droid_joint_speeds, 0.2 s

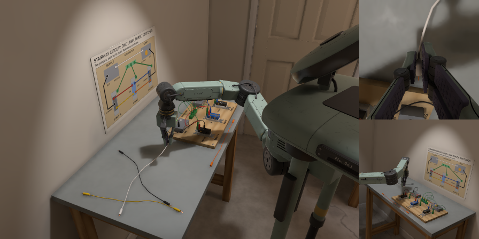R joints 31 102 -80 102 -76 97 -61, 683 181 64, 0 1 -100, 73 69 0, 7. Torso joints 618. Base. Camera -180 715 823, 69 -48 -54, -58 -81 -2

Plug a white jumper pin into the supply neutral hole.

[-0.06, 0.13, 0.20, -0.19, 0.31, 0.12, 0.29, 1.00, 0.000, 0.000, 0.000, 0.00]
